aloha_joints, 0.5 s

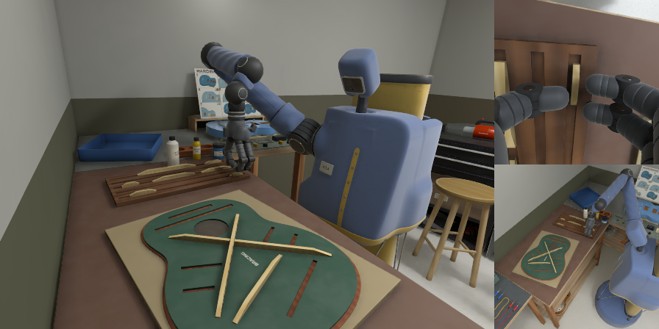R joints 146 47 -113 138 -72 39 95, 485 -198 38, 1 6 -100, 7 100 6, 14, tips 0 -19 158, 15 18 160, -15 17 160. Torso joints 346. Base. Camera 1038 541 377, -60 -73 -33, -78 62 3
[2.556, 0.819, -1.977, 2.403, -1.250, 0.677, 1.654, 0.09, 0.000, -0.019, 0.158, 0.015, 0.018, 0.160, -0.015, 0.017, 0.160, 0.346, 0.000, 0.000, 0.000]

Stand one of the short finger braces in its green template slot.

[2.534, 0.820, -1.980, 2.414, -1.243, 0.650, 1.680, 0.09, 0.000, -0.019, 0.158, 0.015, 0.017, 0.160, -0.015, 0.017, 0.160, 0.346, 0.000, 0.000, 0.000]
